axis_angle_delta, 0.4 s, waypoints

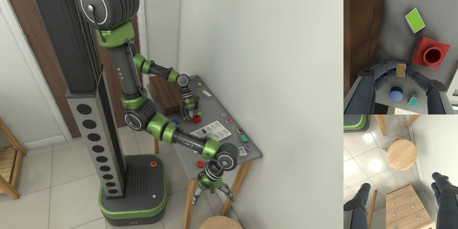R 399 -466 888, 20 -16 -97, 98 2 20, 126, tips 0 -75 146, 12 74 147, -12 74 147. L 371 82 817, -3 5 -100, 45 -89 -5, 15, tips 0 17 145, 12 -15 146, -12 -15 147. Base. Camera 192 -831 1700, 7 73 -68, 100 -8 2

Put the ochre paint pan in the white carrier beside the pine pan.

right position: 0.0 -0.1 0.0; rotation: 0.33 -0.94 0.01 0.4; thumb: 0.0 0.0 0.0; index: 0.0 0.0 0.0; middle: 0.0 0.0 0.0
left position: 0.4 -1.1 3.2; rotation: 0.00 0.01 -1.00 6.8; gripper: 0.1; thumb: 0.0 -0.7 -0.3; index: 0.0 0.6 -0.2; middle: 0.0 0.7 -0.2
base: 0.0 0.0 0.0
